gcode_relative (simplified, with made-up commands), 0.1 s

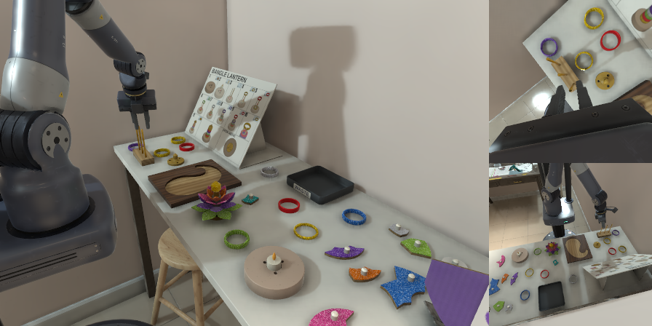R 342 356 938, 10 32 -94, 95 -31 0, 24. Base. Camera 127 -690 1286, 45 78 -44, 86 -50 0

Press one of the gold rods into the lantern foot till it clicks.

G91 G1 X-0.4 Y0.3 Z-9.3
